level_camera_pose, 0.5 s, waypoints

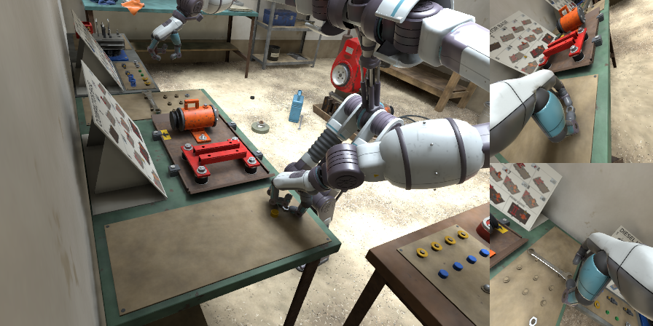R -287 433 1328, 0 100 0, -85 0 -52, 23, tips 24 28 134, 25 88 135, 8 54 93. L 188 608 657, 0 100 0, 86 0 -50, 5, tips 24 -39 133, 27 -73 136, 9 -54 83. Base. Camera 608, 7 57 82, 99 -12 0
R428608582500600500415500448023t500500500i500500500m500500500 L547652414500600500586500450005t500500500i500500500m500500500 B500500500

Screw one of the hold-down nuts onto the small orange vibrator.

R428608582499600500415500448024t500499499m500500499 L547644414500600500586500450000t501496499i501504499m500499498
